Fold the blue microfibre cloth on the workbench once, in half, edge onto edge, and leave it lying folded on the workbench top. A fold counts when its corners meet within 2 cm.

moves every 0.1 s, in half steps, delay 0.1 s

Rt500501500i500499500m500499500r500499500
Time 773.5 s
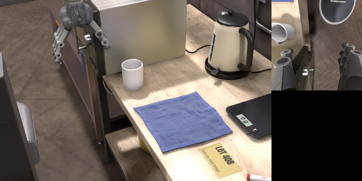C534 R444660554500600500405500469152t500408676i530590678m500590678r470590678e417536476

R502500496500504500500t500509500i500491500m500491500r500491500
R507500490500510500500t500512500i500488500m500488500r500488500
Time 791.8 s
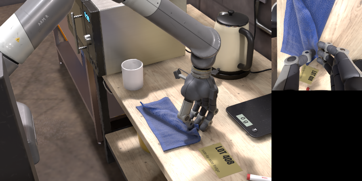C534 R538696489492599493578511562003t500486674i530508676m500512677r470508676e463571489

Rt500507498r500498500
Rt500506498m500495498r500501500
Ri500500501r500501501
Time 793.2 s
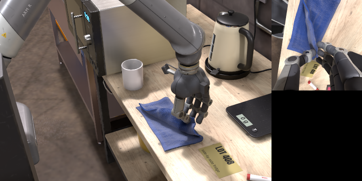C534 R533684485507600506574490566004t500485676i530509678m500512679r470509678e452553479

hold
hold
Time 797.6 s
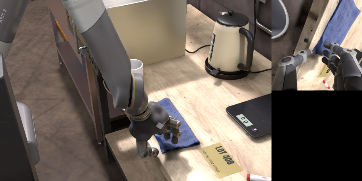C534 R508692462525593526565463567039t500468676i530530678m500530678r470530678e446540450

R481476479483500517500e467492548
R487456485485500513500e456484533
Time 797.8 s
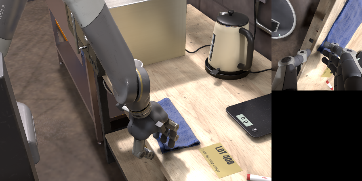C534 R506691459519596520567472569039t500468676i530530678m500530678r470530678e443539455

R491442489487500509500e449478519
R488434491489500509500
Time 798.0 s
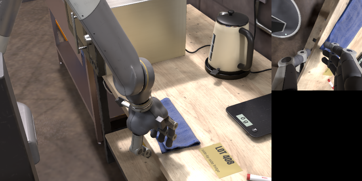C534 R504685457515598515568478570039t500468676i530530678m500530678r470530678e437536457

R477430489489500513500
R465434482485500515500
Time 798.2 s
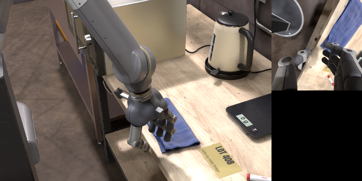C534 R503678456512599512569483571039t500468676i530530678m500530678r470530678e430533457

R457444479485500513500
R457454479487500513500
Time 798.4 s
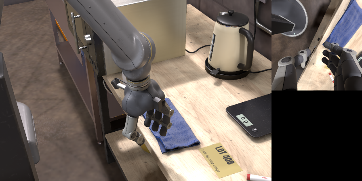C534 R498671454507600506569491572039t500468676i530530678m500530678r470530678e423531455

R463468484489500511500
R475482490494500508500
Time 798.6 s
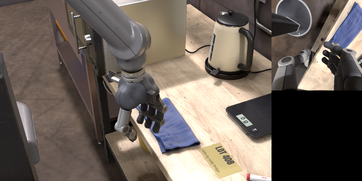C534 R494666451503600502570497572039t500468676i530530678m500530678r470530678e419529452

R486494497
hold
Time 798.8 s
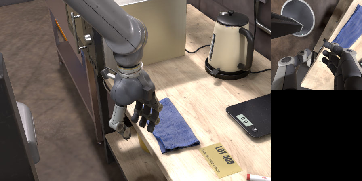C534 R491665451501600501570499572039t500468676i530530678m500530678r470530678e418529451

R500500500
hold
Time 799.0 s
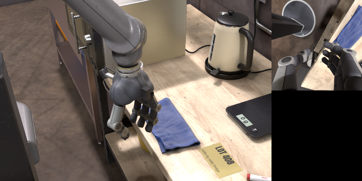C534 R491665451500600500570499572039t500468676i530530678m500530678r470530678e418529451

R504502502
R511508515500504500500
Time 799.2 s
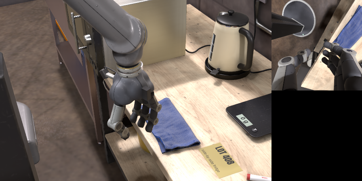C534 R491665451500600500570500572039t500468676i530530678m500530678r470530678e418529451

R522516529500512500500
R533530544498518500500
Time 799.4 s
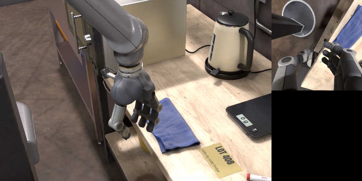C534 R493666453500600500571500570039t500468676i530530678m500530678r470530678e421531455

R541542553500524500500
R541554553500530500500
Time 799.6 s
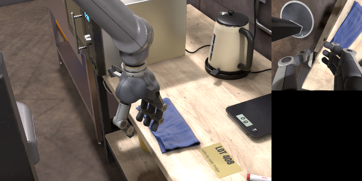C534 R497670458500600500577500564039t500468676i530530678m500530678r470530678e427534463

R537564544500534500500
R528570534502532498500
